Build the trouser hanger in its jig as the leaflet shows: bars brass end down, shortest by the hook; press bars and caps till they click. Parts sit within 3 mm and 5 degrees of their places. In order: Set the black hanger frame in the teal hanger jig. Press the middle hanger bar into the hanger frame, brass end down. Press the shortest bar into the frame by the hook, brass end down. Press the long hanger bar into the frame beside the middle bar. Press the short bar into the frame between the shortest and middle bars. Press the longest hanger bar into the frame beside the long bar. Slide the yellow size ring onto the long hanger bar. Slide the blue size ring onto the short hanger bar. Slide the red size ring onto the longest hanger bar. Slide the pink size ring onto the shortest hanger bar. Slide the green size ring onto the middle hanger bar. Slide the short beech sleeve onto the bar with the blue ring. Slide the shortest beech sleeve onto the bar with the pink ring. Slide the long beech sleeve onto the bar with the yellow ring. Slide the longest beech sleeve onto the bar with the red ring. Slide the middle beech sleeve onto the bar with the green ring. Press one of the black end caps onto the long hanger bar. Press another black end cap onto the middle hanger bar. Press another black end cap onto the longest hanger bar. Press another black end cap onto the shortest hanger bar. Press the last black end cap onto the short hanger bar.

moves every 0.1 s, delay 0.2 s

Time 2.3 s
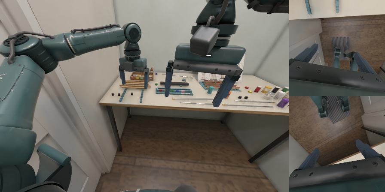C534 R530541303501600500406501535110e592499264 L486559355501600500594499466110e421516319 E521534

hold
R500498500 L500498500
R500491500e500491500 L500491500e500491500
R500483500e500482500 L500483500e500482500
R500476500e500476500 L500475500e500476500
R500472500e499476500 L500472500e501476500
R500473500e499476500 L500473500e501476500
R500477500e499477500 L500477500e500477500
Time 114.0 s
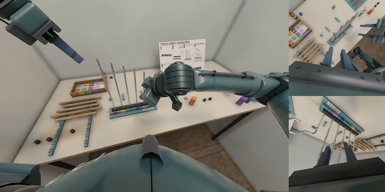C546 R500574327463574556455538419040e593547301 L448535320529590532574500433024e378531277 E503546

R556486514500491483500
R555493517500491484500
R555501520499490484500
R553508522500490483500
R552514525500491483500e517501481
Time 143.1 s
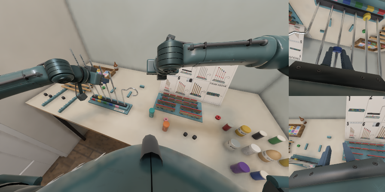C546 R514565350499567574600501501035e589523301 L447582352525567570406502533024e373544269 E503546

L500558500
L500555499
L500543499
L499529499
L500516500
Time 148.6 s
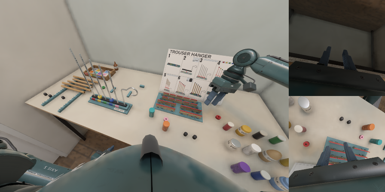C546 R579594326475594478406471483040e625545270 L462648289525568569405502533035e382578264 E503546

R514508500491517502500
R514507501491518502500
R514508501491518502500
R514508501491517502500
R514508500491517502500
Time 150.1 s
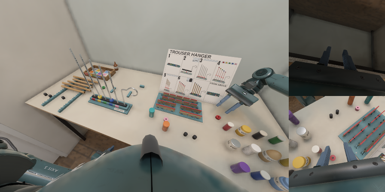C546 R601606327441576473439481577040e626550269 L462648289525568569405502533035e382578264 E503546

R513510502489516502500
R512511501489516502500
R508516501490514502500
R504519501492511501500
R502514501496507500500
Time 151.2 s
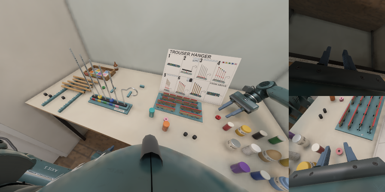C546 R608616328429567479472501596040e622557272 L462648289525568569405502533035e382578264 E503546

hold
R500499500
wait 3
R498513500
R496525500
R497528500
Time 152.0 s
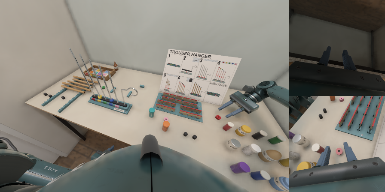C546 R608616328429567479472500596040e622556272 L462648289525568569405502533035e382578264 E503546

R499521501
R500515500
R500511500
R500506500
hold
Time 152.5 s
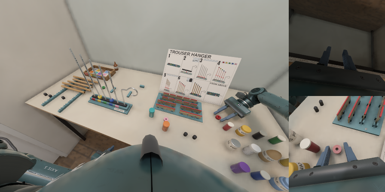C546 R607627328429567479472501596040e618562276 L462648289525568569405502533035e382578264 E503546

hold
R500502500500500500460
R500501500
hold
hold
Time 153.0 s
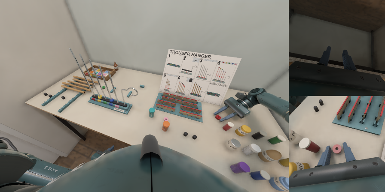C546 R607627328429567479472501596032e618563276 L462648289525568569405502533035e382578264 E503546

hold
R500498500
R499486500502498499500
R499472499504495499500
R497469496507491499500e515479485 L500500500
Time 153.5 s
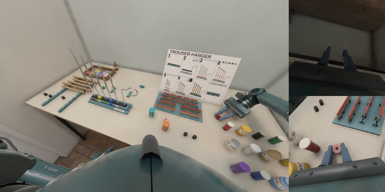C546 R607627328429567479472501596023e618563276 L462648289525568569405502533035e382578264 E503546

R495474493510487500500
R494479492511485500500
R494480492511485500500
R493480491510484500500
R493480491510484500500
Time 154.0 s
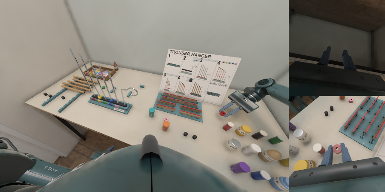C546 R605613325434572476453487588023e625554269 L462648289525568569405502533035e382578264 E503546

R493481491510484500500
R493481491510484500500
R492481491509484501500
R492482490509483501500
R491483489509483501500
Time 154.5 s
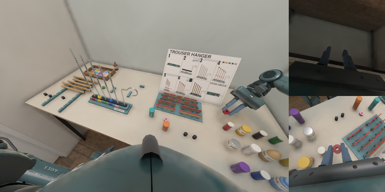C546 R601603321442576472431472567023e629549263 L462648289525568569405502533035e382578264 E503546

R490484487509483500500
R488488485508483501500
R486492484508483501500
R485497484508483502500
R486502483507483502500
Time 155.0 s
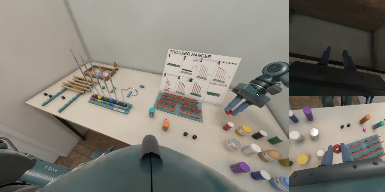C546 R596595314450580467415463538023e631546258 L462648289525568569405502533035e382578264 E503546

R486506483507482502500
R486508484507482501500
R487510485507482502500
R487512485506483502500
R488514486505483502500
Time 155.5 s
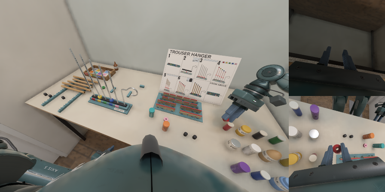C546 R589597305459584464410457504023e632546253 L462648289525568569405502533035e382578264 E503546

R489515487505482502500
R489516487505482502500e500499501
R490515488505483502500
R494509492504489502500
R498504497501496501500
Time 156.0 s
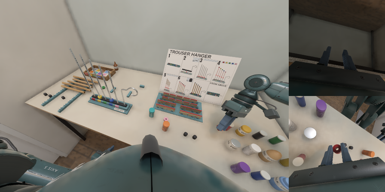C546 R583605298468586460415455472023e632547253 L462648289525568569405502533035e382578264 E503546

hold
hold
hold
B500502499
B500505498
B500508497
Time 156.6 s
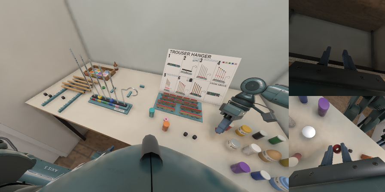C546 R582607297469586460418454465023e632547253 L462648289525568569405502533035e382578264 E503546

B499511495
B499515494
B499518493
B499521492
B498524490
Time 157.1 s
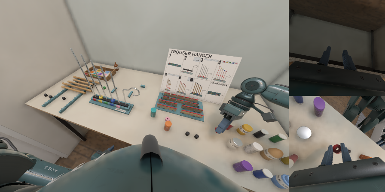C546 R582607297469586460418454465023e632547253 L462648289525568569405502533035e382578264 E503546

B498527488
B498529488
B499532487
B499534486
B498535485
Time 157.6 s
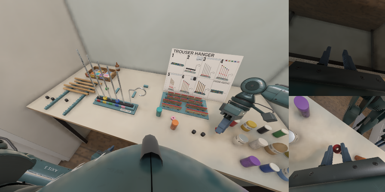C546 R582607297469586460418455465023e632547253 L462648289525568569405502533035e382578264 E503546

B498537485
B498539484
B498540484
B498540483
B498541483
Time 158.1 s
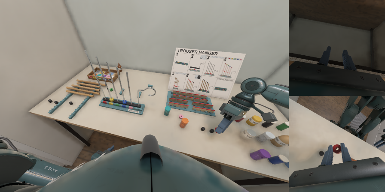C546 R582607297469586460418454465023e630547252 L462648289525568569405502533035e380578265 E503546

B498541483
B498541483
B498541483
B498540483
B498540484
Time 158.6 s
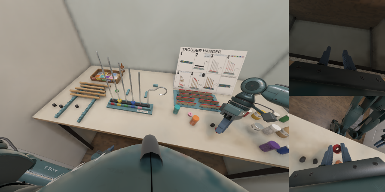C546 R582607297469586460418455465023e632547253 L462648289525568569405502533035e382578264 E503546

B498539484
B498537485
B498535486
B498532487
B499530487
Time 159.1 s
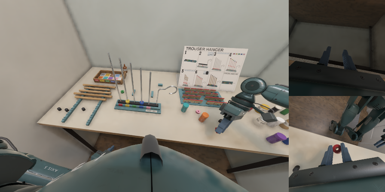C546 R582607297469586460418455465023e631547252 L462648289525568569405502533035e380578264 E503546

B499528488
R500500500 B499526489
B498524490
B498521492
B499517493
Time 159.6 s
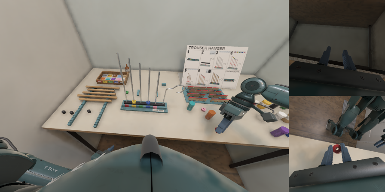C546 R582607297469586460418455465023e632547253 L462648289525568569405502533035e382578264 E503546

B500513494
B500510495
B499507497
hold
hold
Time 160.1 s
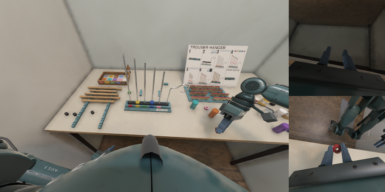C546 R582607297469586460418455465023e632547253 L462648289525568569405502533035e381578264 E503546

hold
R494492507505494502500
R486483514510489505500
R483479518513486505500
R483480518513486505500
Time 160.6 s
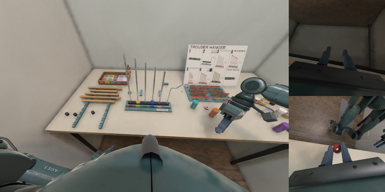C546 R581606298469587461419454462023e632547253 L462648289525568569405502533035e382578264 E503546

R484480517513486505500
R483480517513485505500
R483480517513485504500
R483479518513485503500
R484480518513486503500
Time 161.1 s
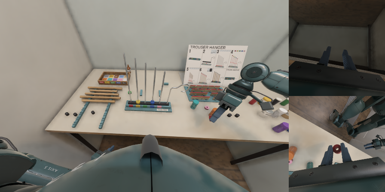C546 R573595307469591474437460433023e631546258 L462648289525568569405502533035e382578264 E503546

R484480518513486503500
R484480517513485502500
R483479517513485501500
R483479517513485500500
R484479518513485500500
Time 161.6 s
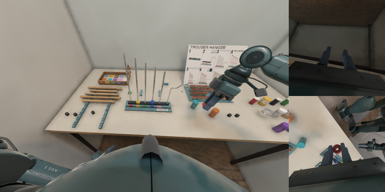C546 R564584316470594487460475412023e628545266 L462648289525568569405502533035e382578264 E503546

R484480518512485500500e491491517
R484480518513485500500
R483479517513484499500
R483479517512485498500
R484479518512485497500
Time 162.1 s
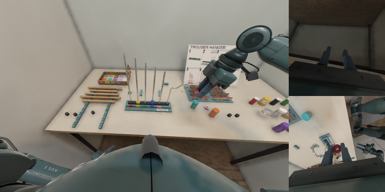C546 R555573325471596501486497401023e623541274 L462648289525568569405502533035e382578264 E503546

R483479517513485497500
R483480517513485497500
R482480516512485497500
R481480516512484496500
R480480515512485495500
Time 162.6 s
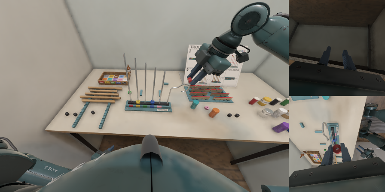C546 R546563334473595515514519403023e617538283 L462648289525568569405502533035e382578264 E503546

R479481514512485495500
R478481514512485495500
R477481513512485494500
R477482511512486493500
R476483510512486493500
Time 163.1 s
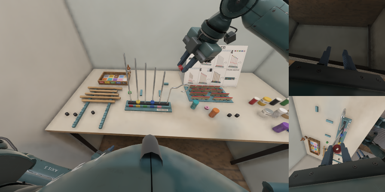C546 R535552341475593528542536417023e608533291 L462648289525568569405502533035e382578264 E503546

R475484509512486493500e481486511
R474485508512486492500e481485510
R473486507511486491500
R473487505511486491500
R472488504511486491500
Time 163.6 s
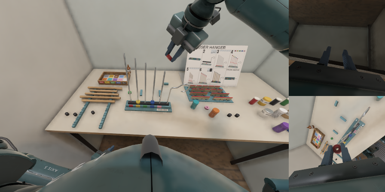C546 R522544346478589541566544440023e598526298 L462648289525568569405502533035e382578264 E503546

R472490502511487491500
R471492501511487490500
R470492499511487489500
R470492498510487489500
R471493498510488489500
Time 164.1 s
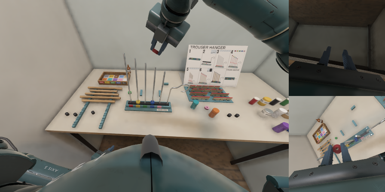C546 R509539348481583552584541464023e586520302 L462648289525568569405502533035e382578264 E503546

R470494498510488488500
R470494497510488488500
R470494497510488488500
R471495498510488487500
R472497498509489487500e473486498
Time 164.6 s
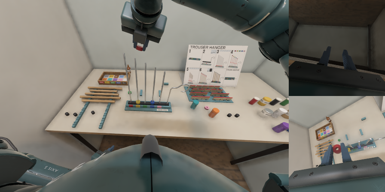C546 R494535346485576563596527491023e572514304 L462648289525568569405502533035e382578264 E503546

R478501498507492489500
R485506498506494492500
R491508499504496495500
R494507500502497497500
R496504500501498498500
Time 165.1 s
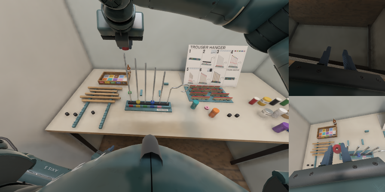C546 R480534345488568572599504513023e561509304 L462648289525568569405502533035e382578264 E503546

hold
hold
R500500500
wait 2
R499501506
R498503512
R497504515
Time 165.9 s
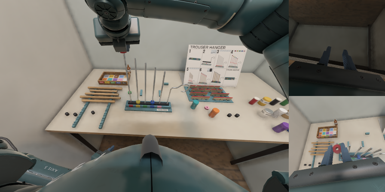C546 R478536345488567573599500516023e559509304 L462648289525568569405502533035e382578264 E503546

R497504514
R498504509
R499506504
R500508500
R500509499
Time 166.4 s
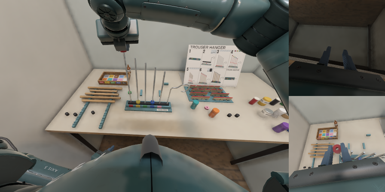C546 R477538351488567573599500516023e557511305 L462648289525568569405502533035e382578264 E503546

R500506500
hold
hold
hold
R500514500
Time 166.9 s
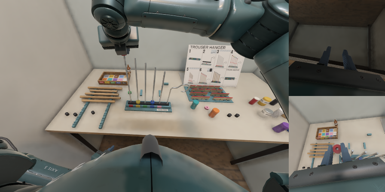C546 R477541351488567573599500516023e558512305 L462648289525568569405502533035e382578264 E503546

R500530500
R500543500
R500547500
R500550499
R500551499
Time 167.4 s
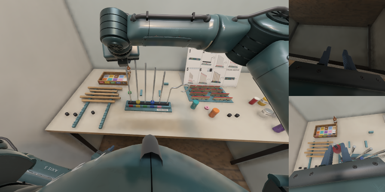C546 R476554351488567573599500516023e558517307 L462648289525568569405502533035e382578264 E503546

R500550500
R500550500
R500550500e496524503
R500550499e495523502
R500550499
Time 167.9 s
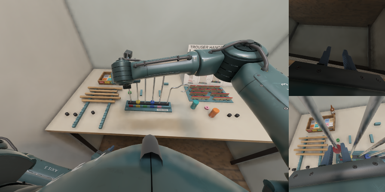C546 R477580351488567573599501516023e558531310 L462648289525568569405502533035e382578264 E503546

R500551500
R500550500
R500548499
R500539499
R500529500
